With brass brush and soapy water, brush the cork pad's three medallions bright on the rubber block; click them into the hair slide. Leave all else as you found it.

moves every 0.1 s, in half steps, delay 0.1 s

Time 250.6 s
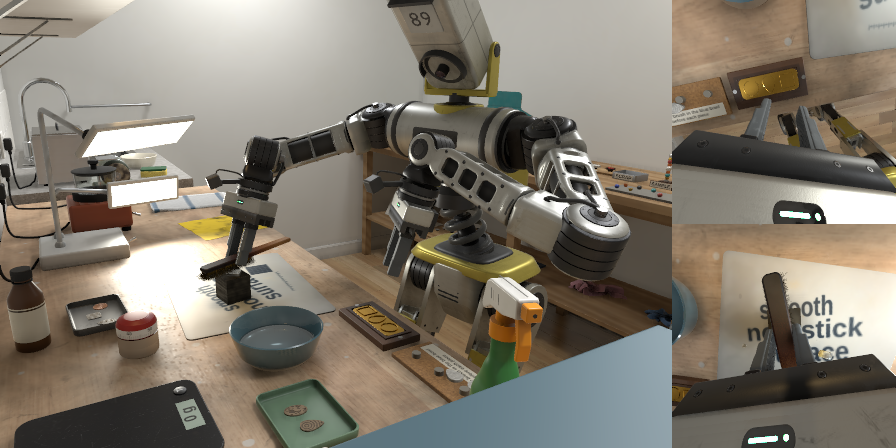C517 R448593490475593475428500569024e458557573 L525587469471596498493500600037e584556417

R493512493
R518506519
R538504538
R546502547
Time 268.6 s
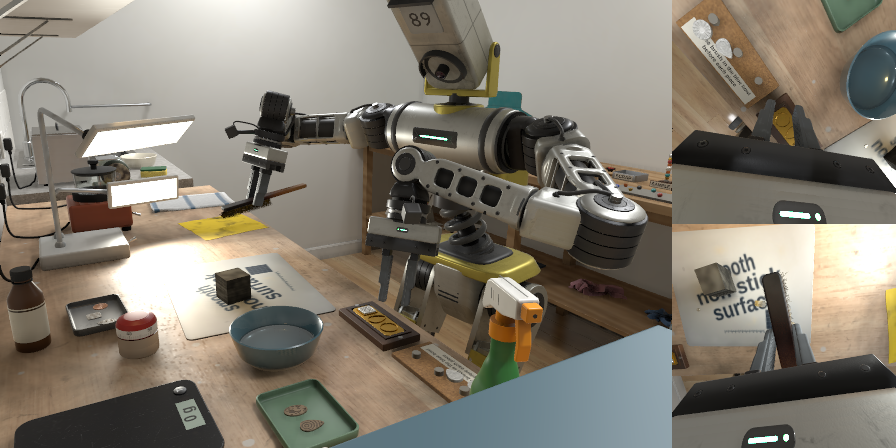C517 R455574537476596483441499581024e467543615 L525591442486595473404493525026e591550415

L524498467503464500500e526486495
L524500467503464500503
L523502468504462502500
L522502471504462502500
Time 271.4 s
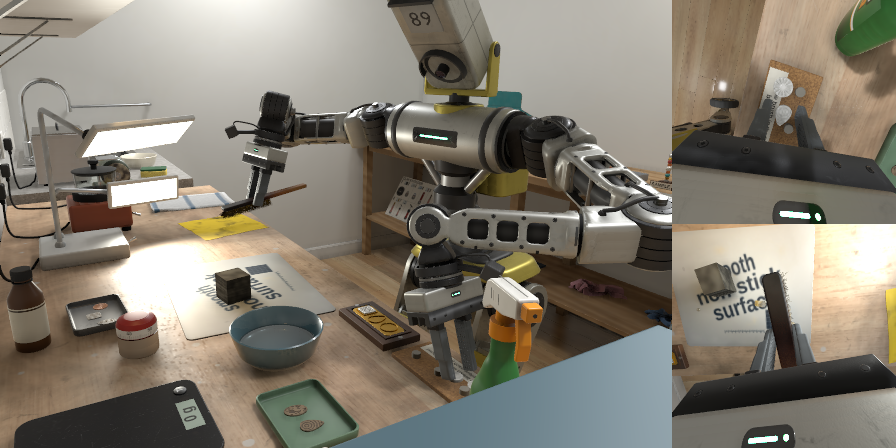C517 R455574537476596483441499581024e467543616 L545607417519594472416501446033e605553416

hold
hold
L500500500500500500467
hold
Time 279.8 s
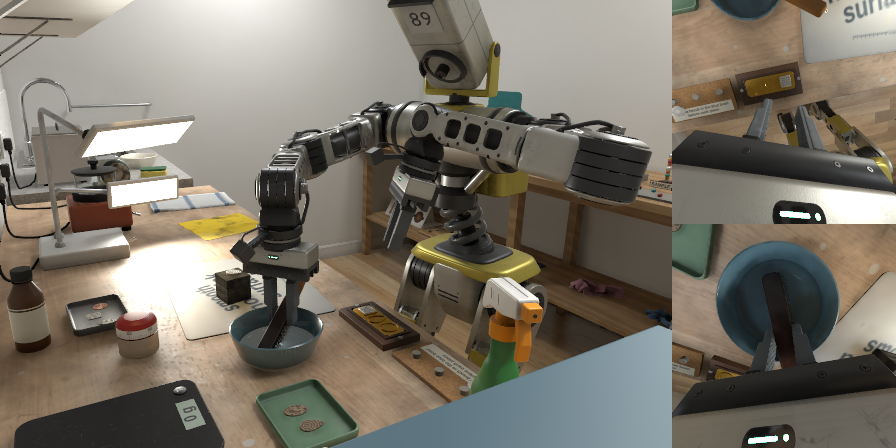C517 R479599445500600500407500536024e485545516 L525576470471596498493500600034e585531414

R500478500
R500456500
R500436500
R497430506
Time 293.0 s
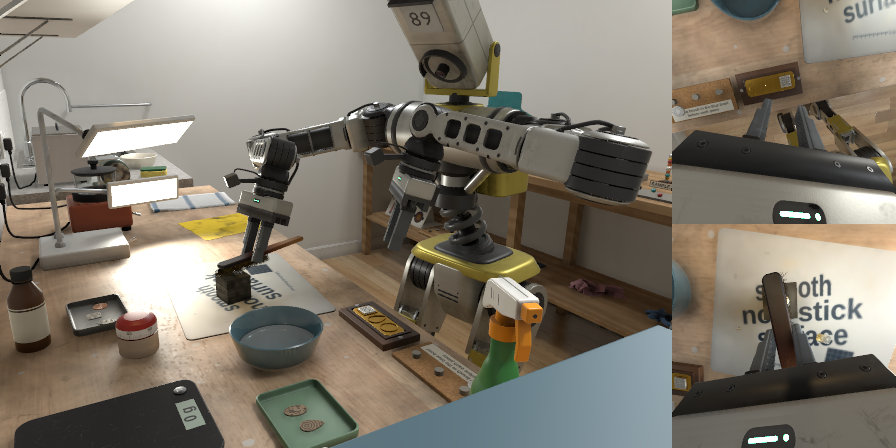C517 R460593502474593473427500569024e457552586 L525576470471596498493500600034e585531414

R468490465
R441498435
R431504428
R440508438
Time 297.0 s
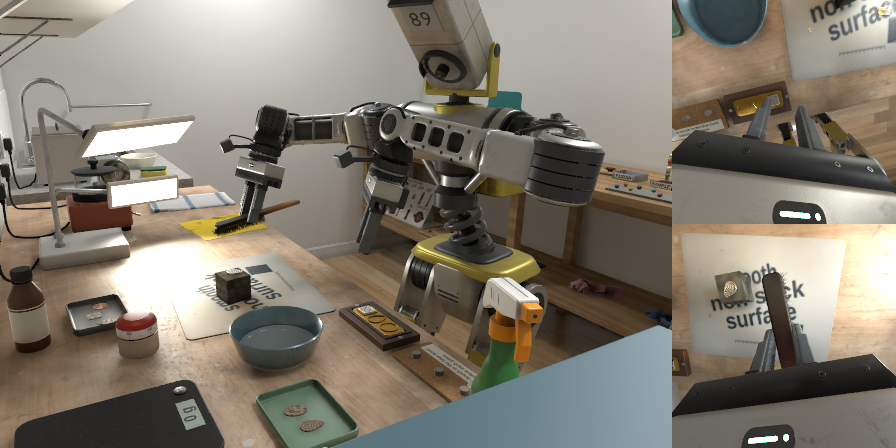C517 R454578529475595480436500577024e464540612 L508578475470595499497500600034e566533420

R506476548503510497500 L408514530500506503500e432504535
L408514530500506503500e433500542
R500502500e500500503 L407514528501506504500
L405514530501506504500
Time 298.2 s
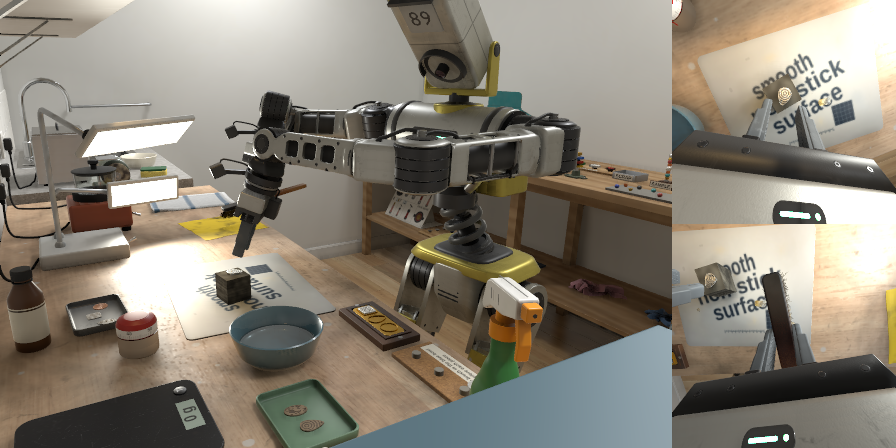C517 R455574537476596483441499581024e467538617 L452587493467594504511500599034e532537453

hold
hold
L490522498500490500500
L482544498500480500500
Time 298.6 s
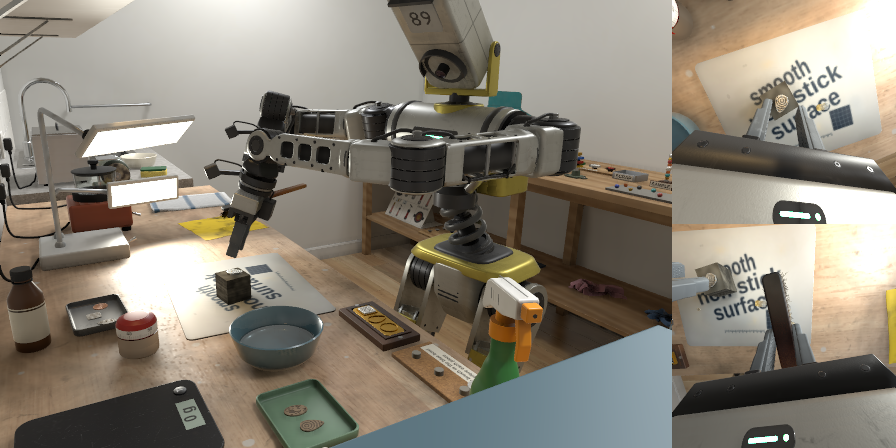C517 R455574537476596483441499581024e467538617 L451587493466594504510500600034e531538454

L485546498500482500500
L492532500
L497520500499496501500
L500510500
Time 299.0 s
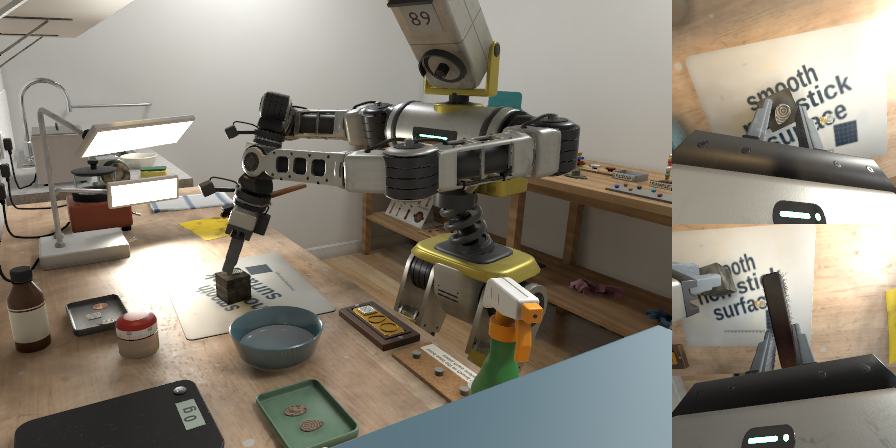C517 R455574537476596483441499581024e467538617 L449596493466594500500500600034e530541457

L500504500500500500500
hold
hold
L500498500500500500466
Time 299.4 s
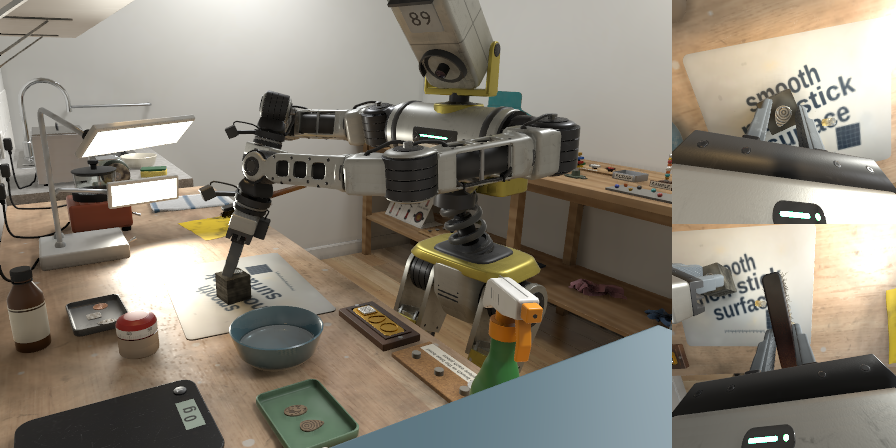C517 R455574537476596483441499581024e467538617 L448597493466594500499500600034e530541457

hold
hold
hold
hold
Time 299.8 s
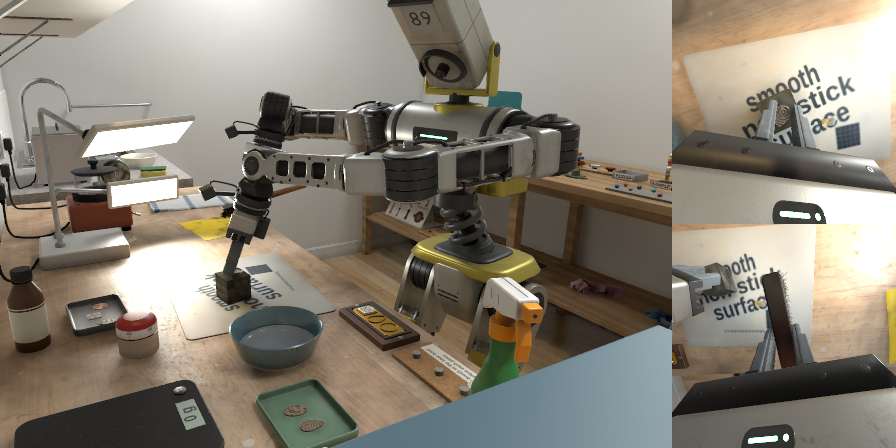C517 R455574537476596483441499581024e467538617 L448597493466594500499500600021e530541457

hold
L506478497
L517458492500496500500
L546456477500486500500
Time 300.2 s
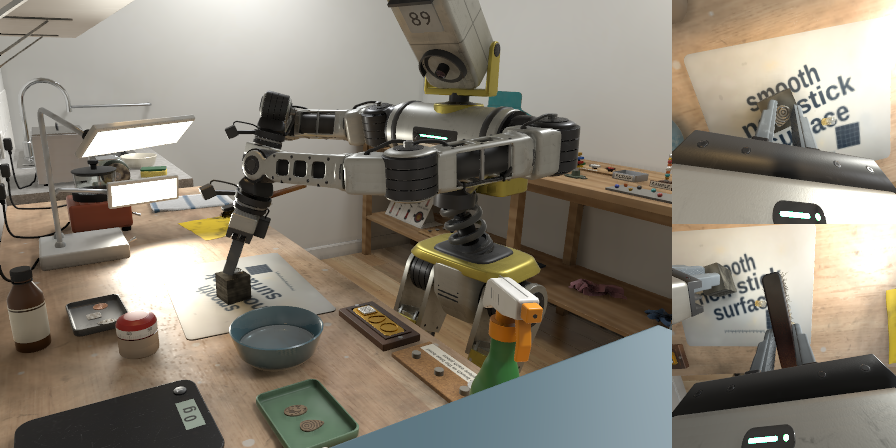C517 R455574537476596483441499581024e467538617 L449593493466594500499500600021e531539455

L575468464500478500500
L593482456500474500500
L598492453500472497500
L600500452500472497500
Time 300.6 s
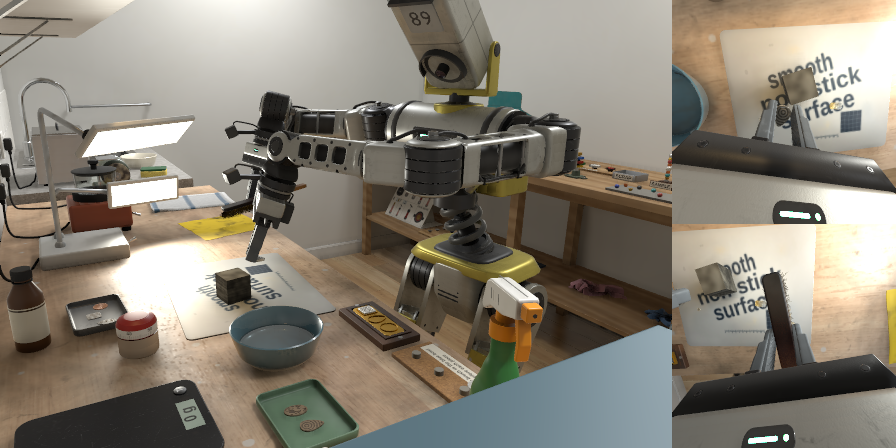C517 R455574537476596483441500581024e467538617 L466587485465594494483500598021e541536439

L598502453500472497500
L600502455499474499500
L600502455499474499500
L600512455501472499500
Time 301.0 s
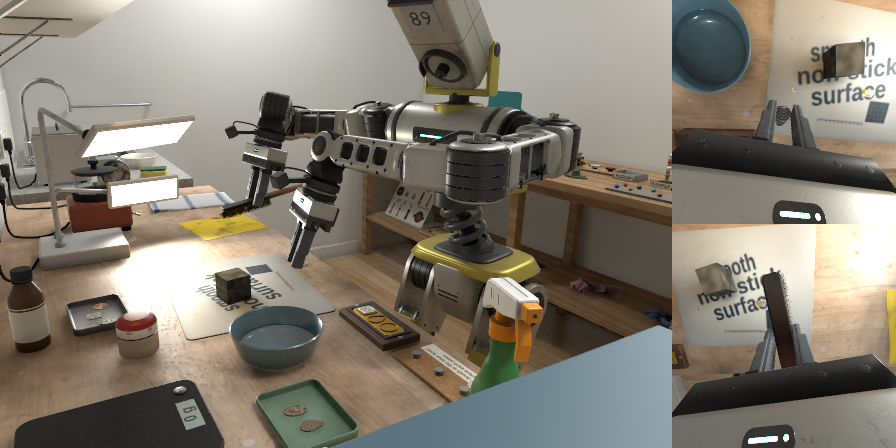C517 R455574537476596483441500581024e467538617 L484587476467594488466500594021e551535429

L597522458501472499500
L595534459499474499500
L592540462499476499500
L579538468500480497500
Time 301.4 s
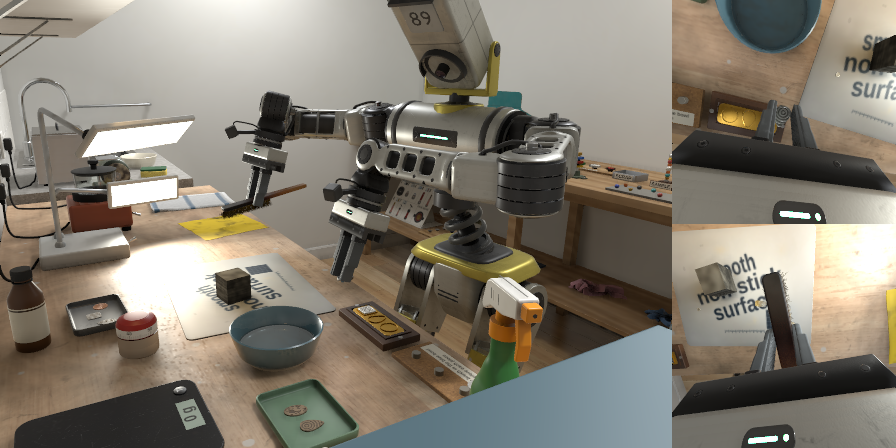C517 R455574537476596483441500581024e467538617 L508593466471594481446500584021e570539418

L562530476500484497500
L536516486
L512506495500498500500
L500500500
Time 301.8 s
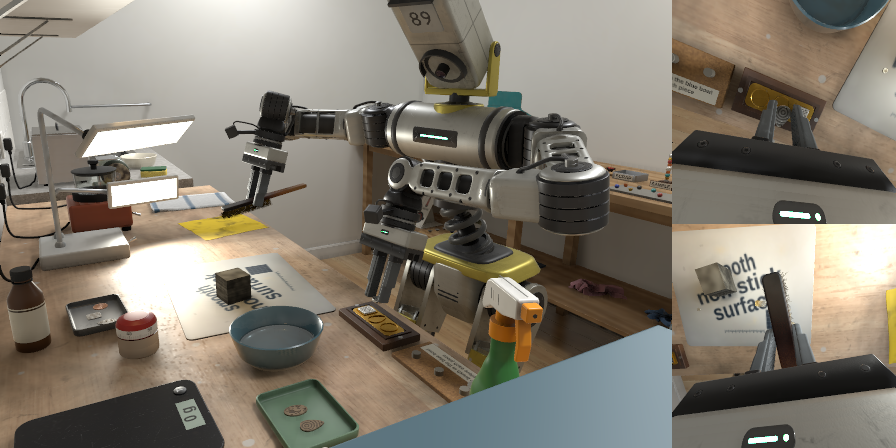C517 R455574537476596483441499581024e467538617 L519598461473594479438500579021e578541416

hold
L497502500
L493516495
L488532492
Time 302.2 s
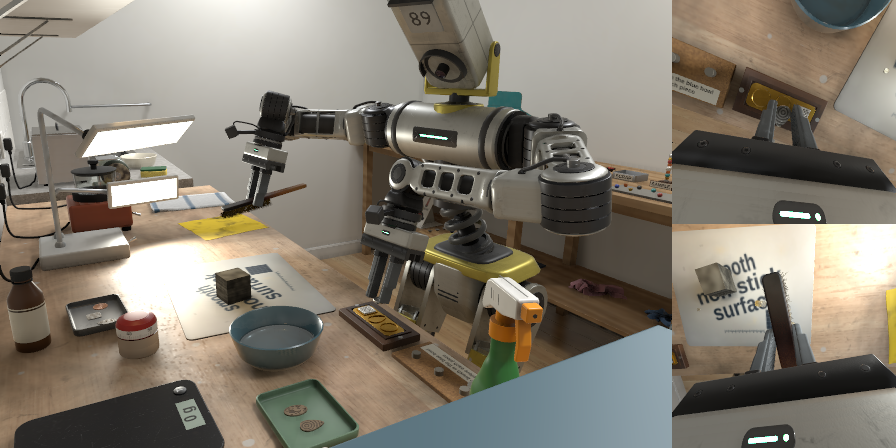C517 R455574537476596483441499581024e467538617 L518598461473594479438500579021e577542416

L489530494
L496522498
L500518500
L500516500
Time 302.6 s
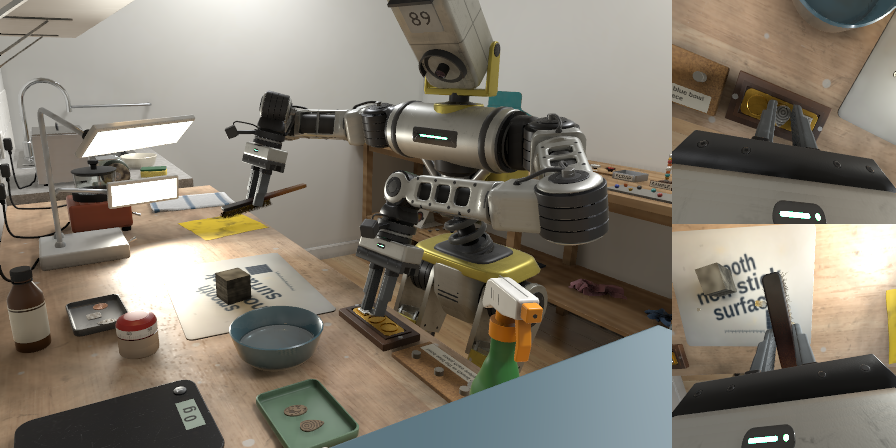C517 R455574537476596483441499581024e467538617 L517604460473594479438500579021e577545417

L500510500e497496500
Le499494499
hold
hold
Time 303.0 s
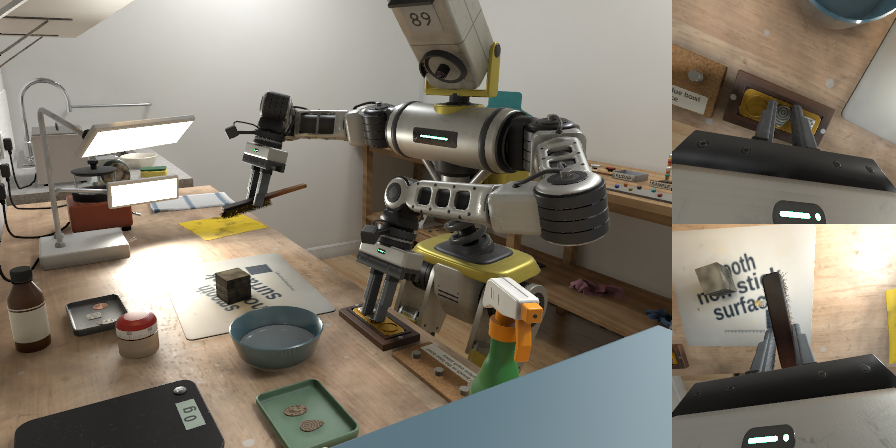C517 R455574537476596483441499581024e467539617 L517606460473594479438500579021e577545417

L500502500500500500510
L500502500500500500505
hold
hold
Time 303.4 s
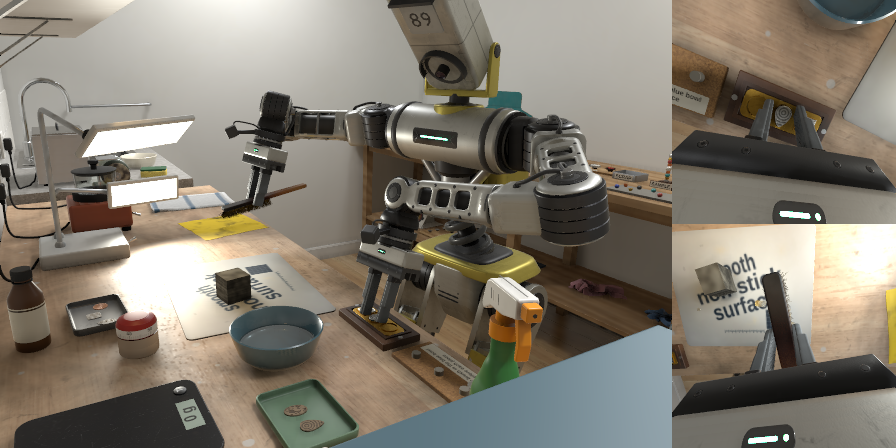C517 R455574537476596483441499581024e467538617 L517606460473594479438500579026e577545417

L500500503
L501488501
L501476501
L500480500
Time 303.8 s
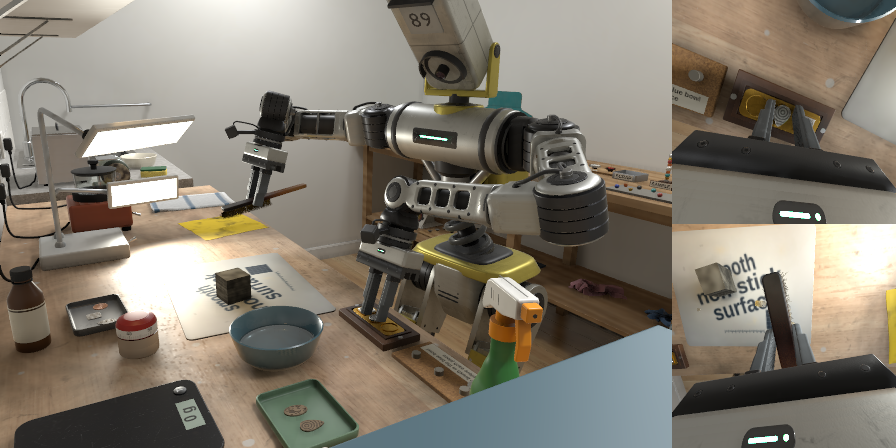C517 R455574537476596483441499581024e467539617 L517604460473594479438500579026e577543416

hold
hold
L500500500500500500474
L500500500
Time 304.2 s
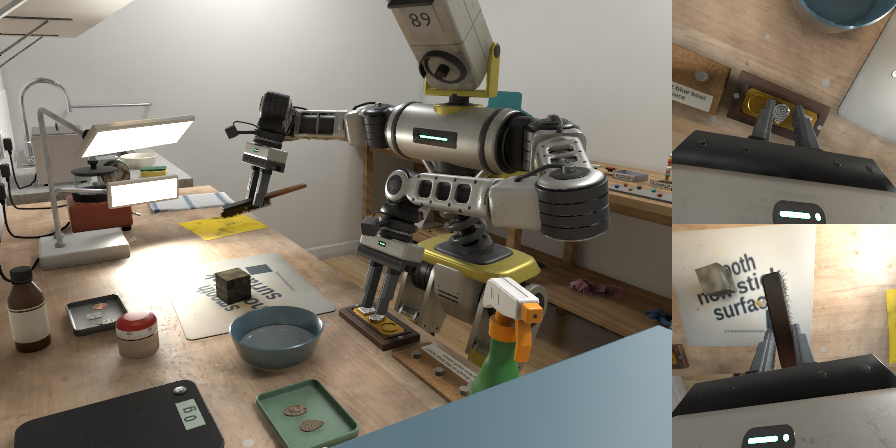C517 R455574537476596483441499581024e467539617 L517602460473594479438500579026e577543416

hold
hold
hold
L500506500
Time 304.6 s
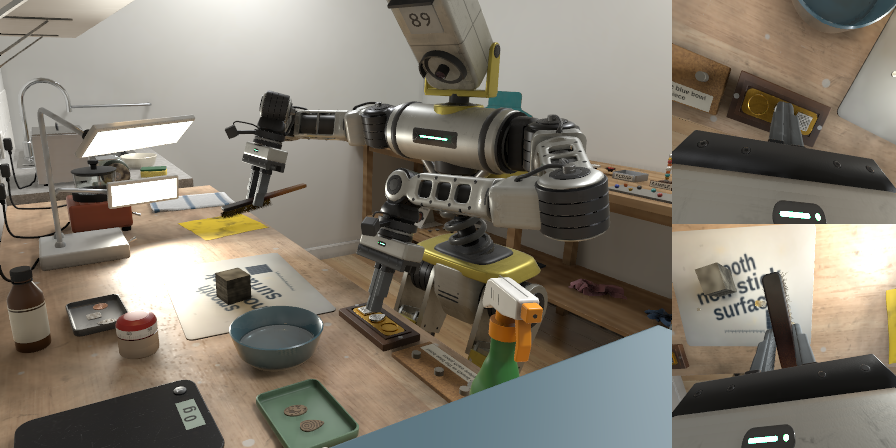C517 R455574537476596483441499581024e467539617 L517602460473594479438500579000e577543416

L500512500
L500518500
L500520500
L500520500
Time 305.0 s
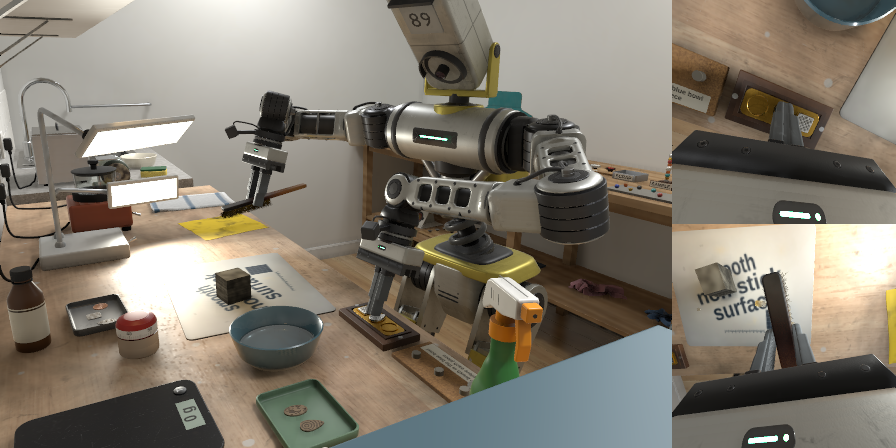C517 R455574537476596483441499581024e467539617 L517605460473594479438500579000e577544417

L500528500
L500534500
L500538500
L500538500
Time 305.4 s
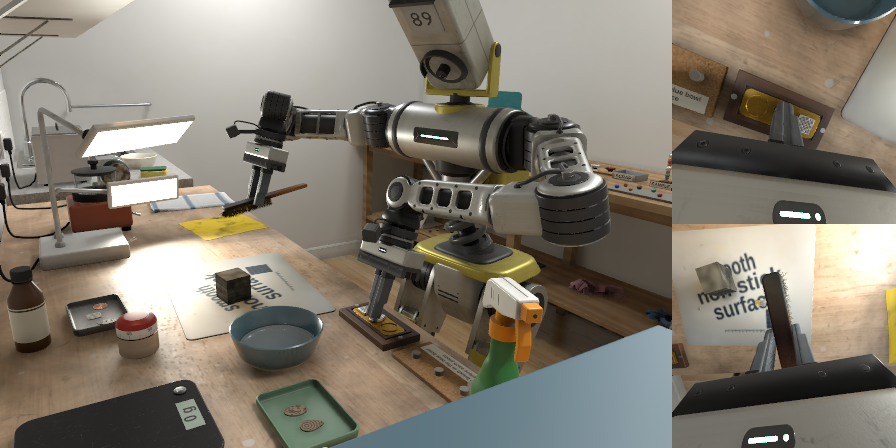C517 R456574537476596483441499581024e467538617 L517605460472593478438500579000e577545417

hold
hold
L500516500
L502492496504500496510
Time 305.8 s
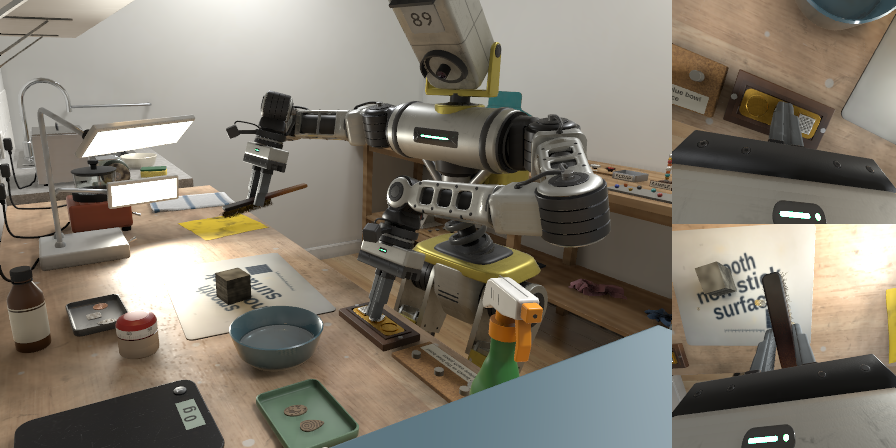C517 R456574537476596483441499581024e467539617 L517605460472593478438500579000e577545417

L505464479503498497508
L513438455500496500517e546458485
L527440432499494501500e576456482
R500500500 L536454415500492500511e595470486
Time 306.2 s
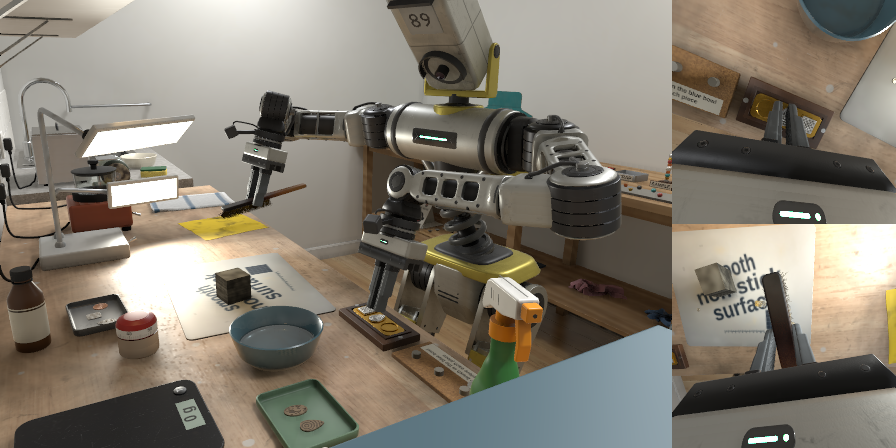C517 R455574537476596483441500581024e467538617 L519597454474594478437500577017e587538414

L545472407500490500500e605482493
L554486407500490500510e612488501
L562496411500492500500
L569502415500490500500
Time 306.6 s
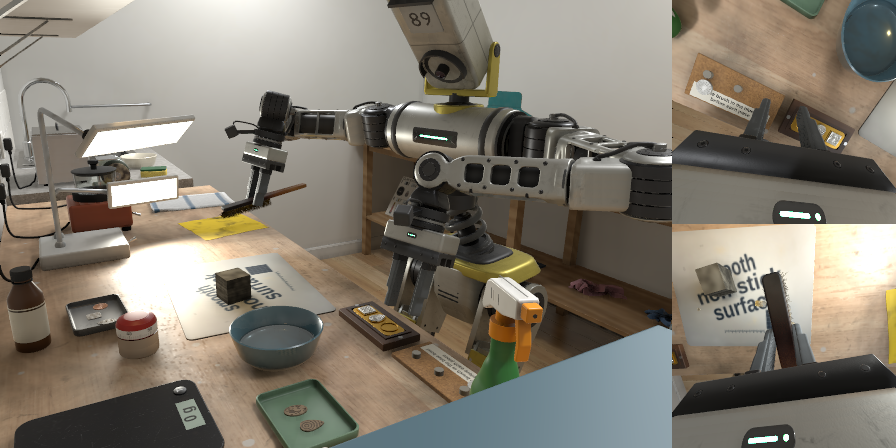C517 R455574537476596483441500581024e467538617 L529591434475594477432500573038e611536414

L574514421500490500500
L575526431500492500500
L568530444499492499500
L554528458499492499500
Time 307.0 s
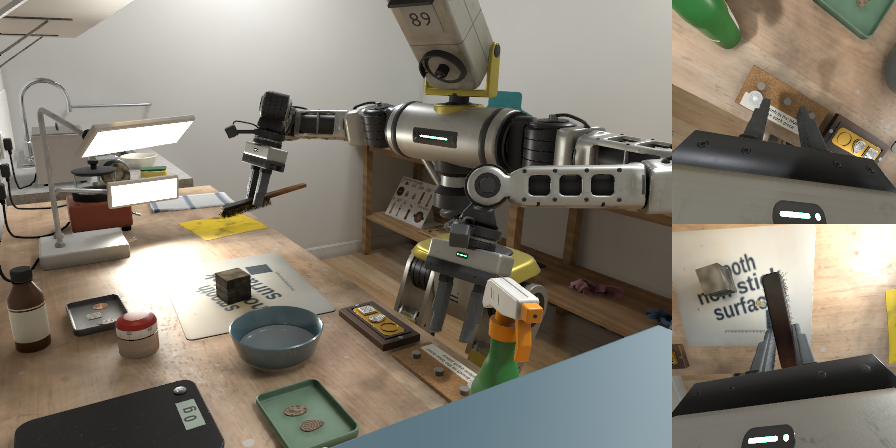C517 R455574537476596483441500581024e467538617 L545595418476594476427499568038e631537421

L531518477
hold
hold
L499500501
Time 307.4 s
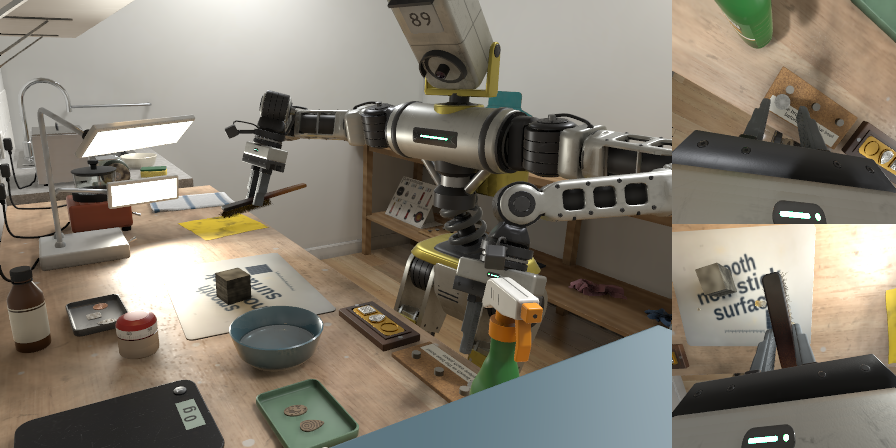C517 R455574537476596483441499581024e467538617 L551598413478594475425500566038e635537423

L499504499500502500500
L493524493500506500500
L488544487500510500500
L489546488500510500500
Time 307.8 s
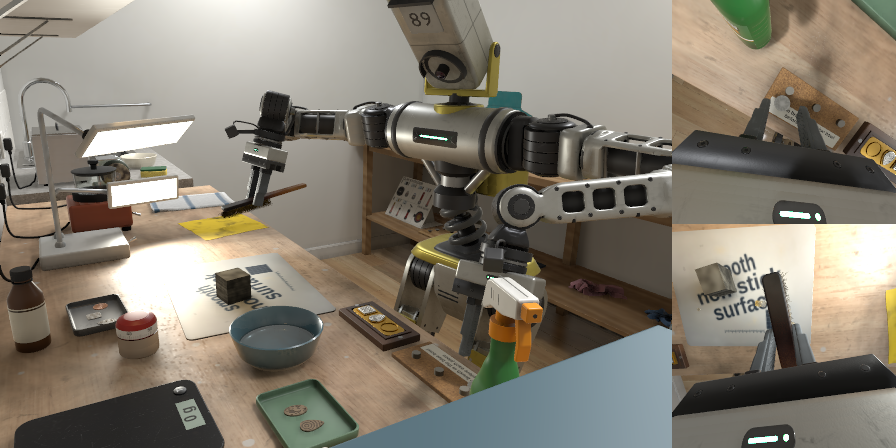C517 R455574537476596483441499581024e467538617 L550601412477594475427500569038e633537422

L495534494499506501500
L499520499
L499510499
hold
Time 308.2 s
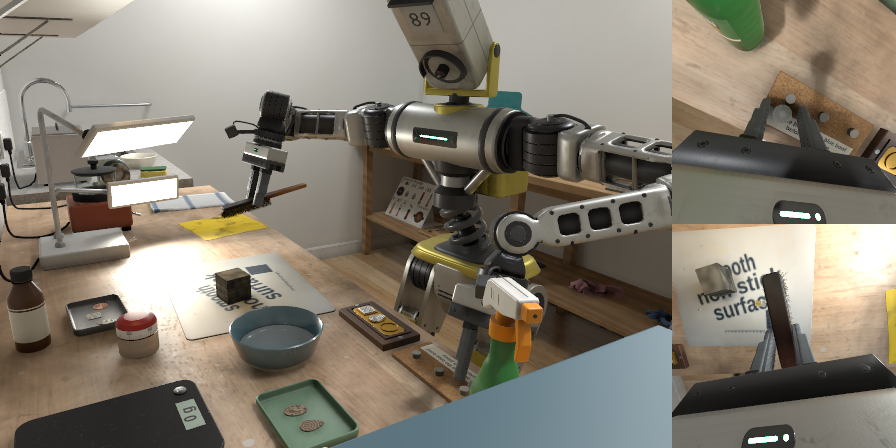C517 R455574537476596483441499581024e467538617 L549608411476594476430500571038e632538422

hold
L500500500500500500462
hold
hold
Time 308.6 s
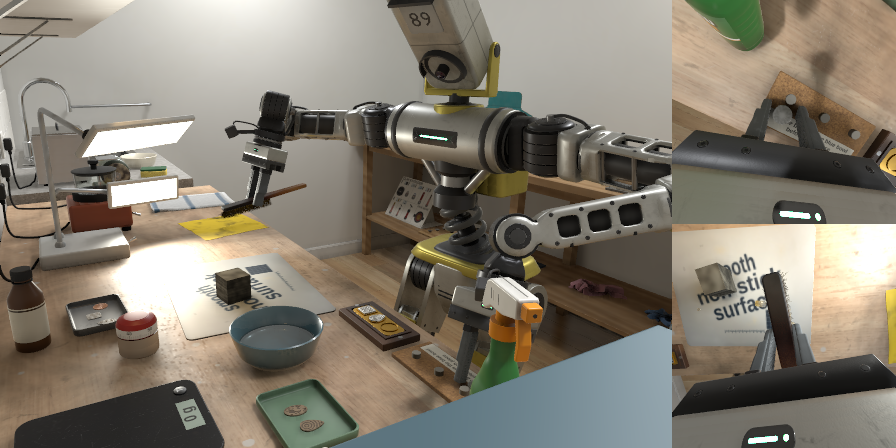C517 R455574537476596483441499581024e467538617 L549608411476594476430500571026e632538422

hold
hold
hold
L494478505500502500500
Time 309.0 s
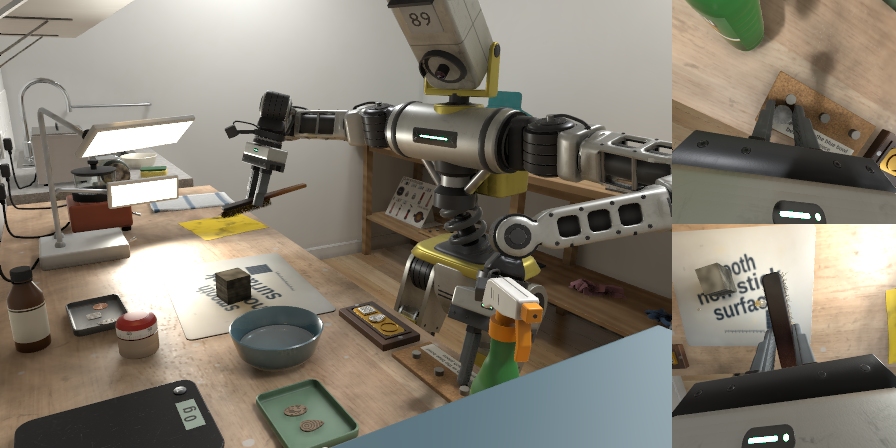C517 R455574537476596483441499581024e467538617 L549608411476594476430500571025e632538422

L484456512500504500500
L459448532500510500500
L431452552501516499500e435494470
L420456560501518499500e418488467
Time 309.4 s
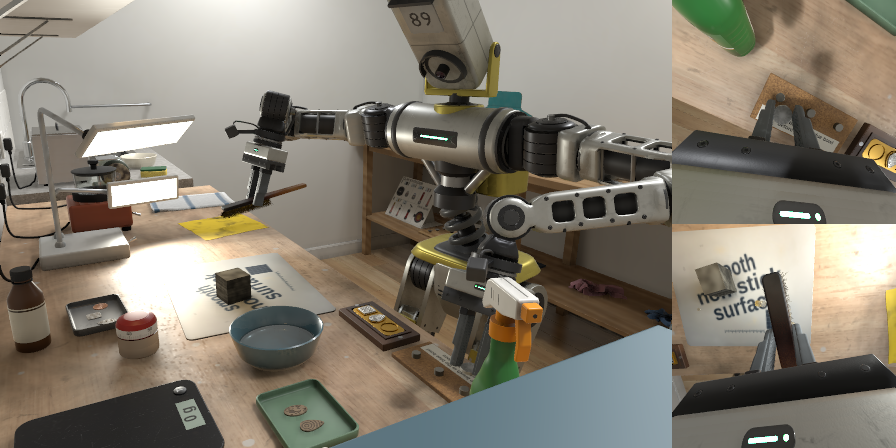C517 R455574537476596483441499581024e467538617 L542599416474594477434500575025e625537418

L418458562500518500500
L418460564500518500500
L415464564501518501500
L414474566501518501500
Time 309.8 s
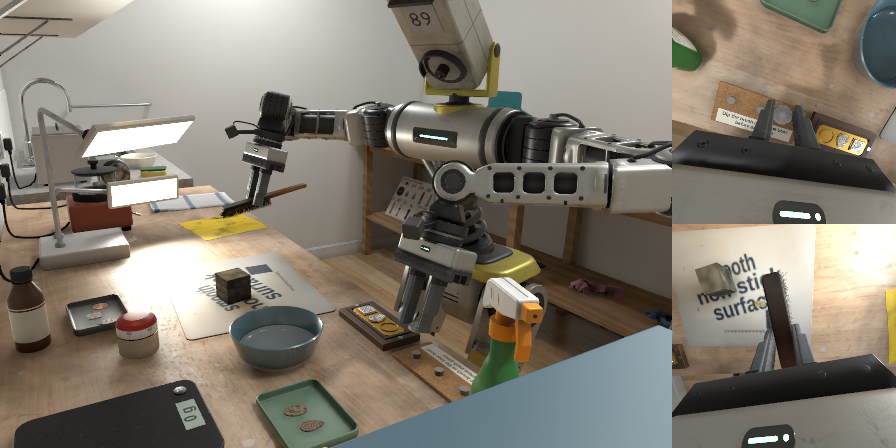C517 R455574537476596483441499581024e467538617 L524590430472594481445500583025e604535413

L413486568500520500500
L413494568500520500500e392494509
L413498568501520501500e400494515
L412500570500520503500e400496524
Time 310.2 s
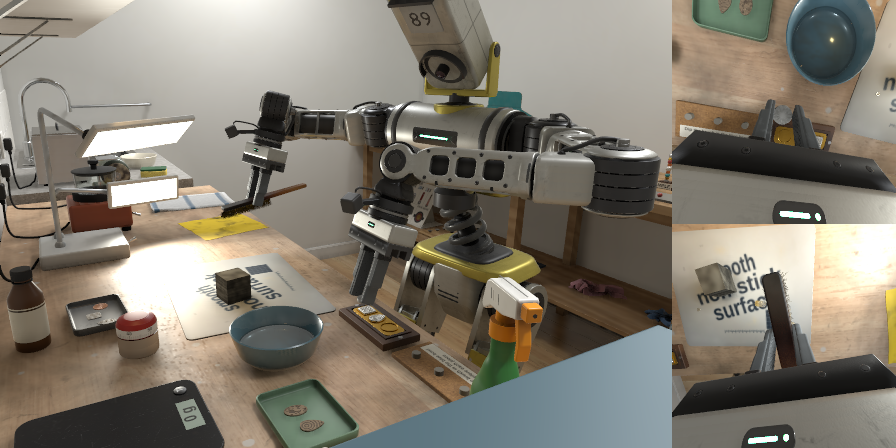C517 R455574537476596483441499581024e467538617 L505587444470594485457500590025e581534415

L413500571499520501500
L415500570500520500500
L415500570501520501500
L415500570501520501500
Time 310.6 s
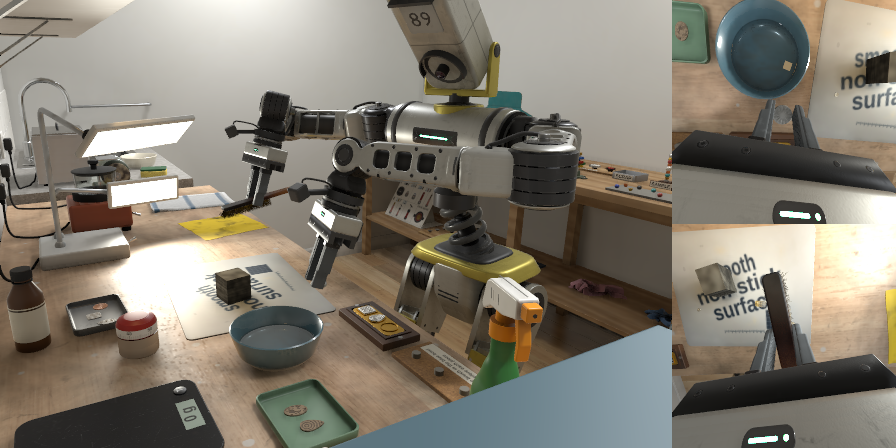C517 R455574537476596483441499581024e467538617 L487588460468594490471500596025e560535423

L413498571500520500500
L415498573499520501500
L415500573500520503500
L416504571501520501500
